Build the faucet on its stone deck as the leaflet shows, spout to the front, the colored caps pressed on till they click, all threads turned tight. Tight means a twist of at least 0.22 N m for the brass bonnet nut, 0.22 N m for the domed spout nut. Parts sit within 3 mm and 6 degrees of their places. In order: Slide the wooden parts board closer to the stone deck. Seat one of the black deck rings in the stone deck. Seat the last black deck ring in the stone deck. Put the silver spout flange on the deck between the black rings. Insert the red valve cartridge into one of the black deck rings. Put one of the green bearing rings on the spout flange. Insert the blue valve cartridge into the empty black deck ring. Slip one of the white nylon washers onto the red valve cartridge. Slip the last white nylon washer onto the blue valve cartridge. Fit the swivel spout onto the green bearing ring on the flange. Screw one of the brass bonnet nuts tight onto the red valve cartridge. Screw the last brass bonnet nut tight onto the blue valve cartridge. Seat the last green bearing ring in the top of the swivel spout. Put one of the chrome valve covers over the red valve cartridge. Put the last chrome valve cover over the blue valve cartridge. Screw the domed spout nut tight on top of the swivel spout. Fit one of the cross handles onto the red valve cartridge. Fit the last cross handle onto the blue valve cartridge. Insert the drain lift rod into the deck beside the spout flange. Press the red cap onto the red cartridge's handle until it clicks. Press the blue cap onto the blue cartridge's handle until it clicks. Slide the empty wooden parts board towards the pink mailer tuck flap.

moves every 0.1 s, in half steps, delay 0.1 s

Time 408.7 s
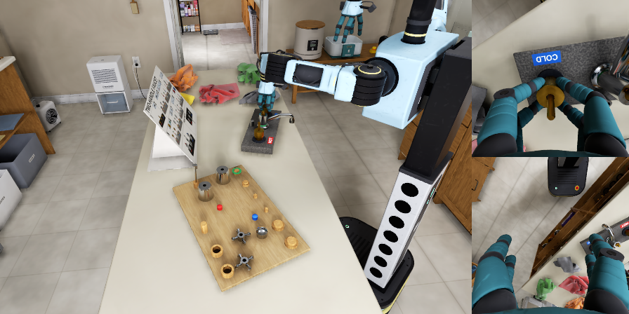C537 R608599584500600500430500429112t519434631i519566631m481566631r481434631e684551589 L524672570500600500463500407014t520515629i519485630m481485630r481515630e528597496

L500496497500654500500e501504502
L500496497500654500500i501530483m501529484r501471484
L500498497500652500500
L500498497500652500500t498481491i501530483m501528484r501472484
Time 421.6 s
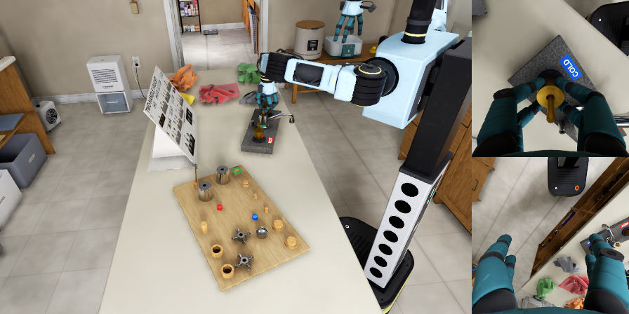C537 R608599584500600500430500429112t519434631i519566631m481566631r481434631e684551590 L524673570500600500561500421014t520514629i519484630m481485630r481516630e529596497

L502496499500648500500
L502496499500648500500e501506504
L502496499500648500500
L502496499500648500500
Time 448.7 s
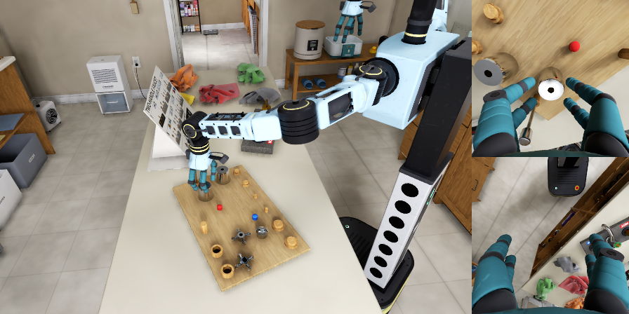C537 R608599584500600500430500429112t519434631i519566631m481566631r481434631e684551589 L463674444500600500469500405044t518530631i519470631m481470631r481530631e531598414

hold
hold
L503500500t500495500i500505500m500505500r500496500
hold
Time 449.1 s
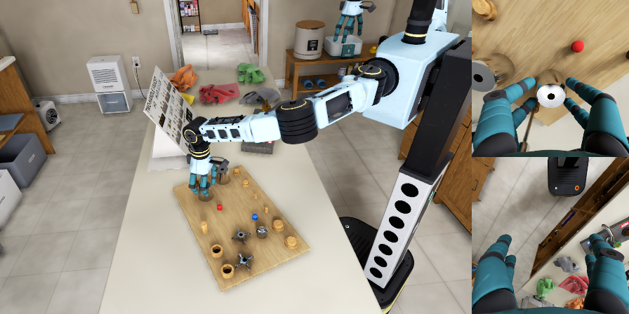C537 R608599584500600500430500429112t519434631i519566631m481566631r481434631e684551589 L463677444500600500469500405044t518530631i519470631m481470631r481530631e530599415

Lt500495500i500505500m500505500r500496500
Lt500495500i500505500m500505500r500496500
Lt500501500i500505500m500505500r500496500
Li500501500m500501500r500496500
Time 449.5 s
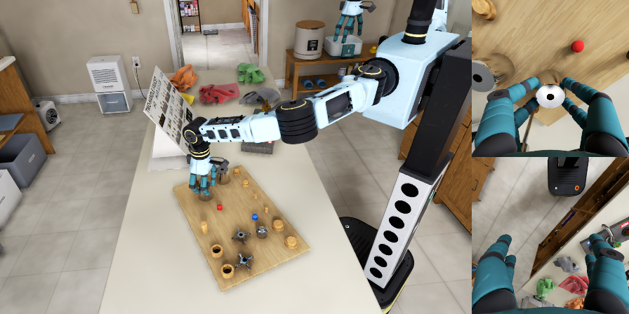C537 R608599584500600500430500429112t519434631i519566631m481566631r481434631e684551589 L463677444500600500469500405034t518525631i519475631m481475631r481525631e530599415

Lt500497499i500504499m500504499
Lt500492498i500510497m500510497r500491498
Lt500490498i500512496m500513496r500488497
hold
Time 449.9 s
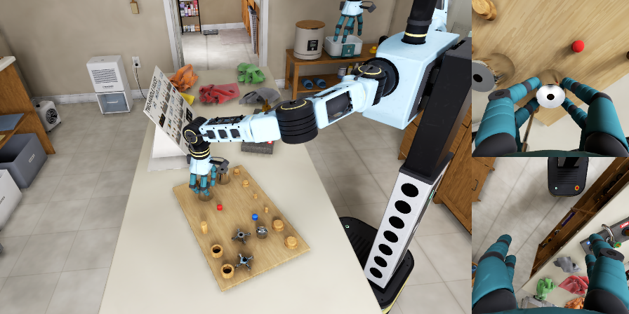C537 R608599584500600500430500429112t519434631i519566631m481566631r481434631e684551589 L463677444500600500469500405032t519524631i519477631m481476631r481524631e530599415

hold
L504472502i500511497
L509444508i500512497
L522418529
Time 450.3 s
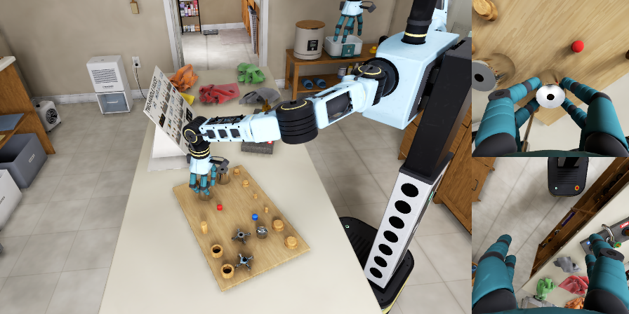C537 R608599584500600500430500429112t519434631i519566631m481566631r481434631e684551589 L463677444500600500469500405031t519524631i519477631m481477631r481524631e530599415

L539408556m500513496r500488496
L557418583500502500500t500491498i500514496m500514496r500486496
L572432604t500490497i500515495m500516495r500485495
L579448616502504499500i500516495r500485495
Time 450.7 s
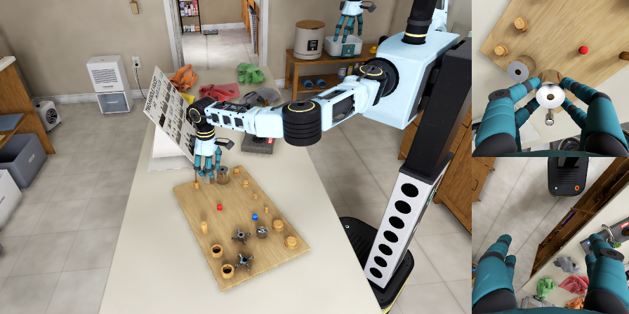C537 R608599584500600500430500429112t519434631i519566631m481566631r481434631e684551589 L467664451500600500469500405031t519524631i519477631m481477631r481523631e533598412

L583456621502504499500
L584458622
L586458624502504499500
L587458625
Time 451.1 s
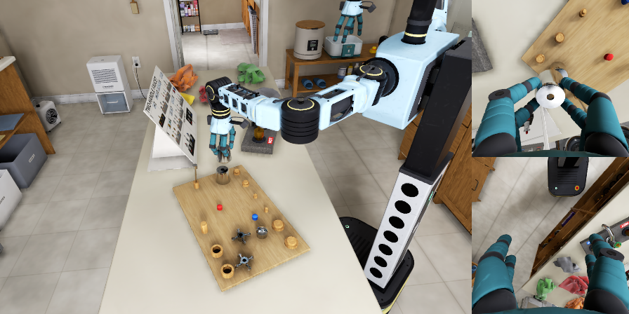C537 R608599584500600500430500429112t519434631i519566631m481566631r481434631e684551589 L481656472499600500467500406030t519523630i519477631m481477631r481523631e531597413

Re500500500 L587460625500504497500e464482554
L587460625499504498500
L586460624
L586458624500504500500
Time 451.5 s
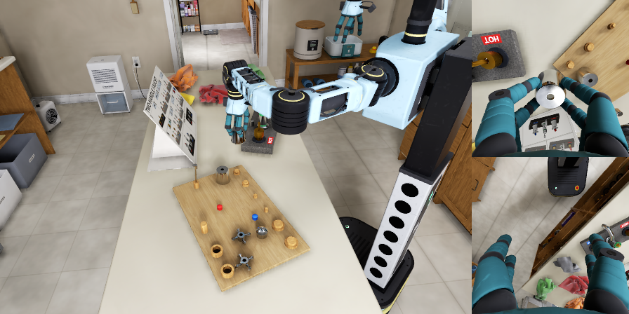C537 R608599584500600500430500429112t519434631i519566631m481566631r481434631e684551589 L493649491500600499465499406030t519523630i519477631m481477631r481523631e526595420

L586460621
L583462618502504499500
L578470609
L563496588e481484576
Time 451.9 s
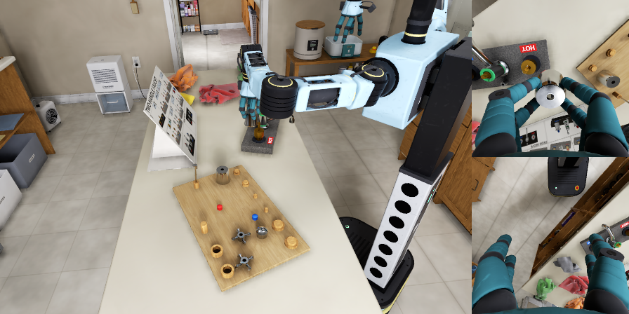C537 R608599584500600500430500429112t519434631i519566631m481566631r481434631e684551589 L506643510500600499463499407030t519523630i519477631m481477631r481523631e520591434

L544522562502502499500
L525534533
L512532514
L505520503
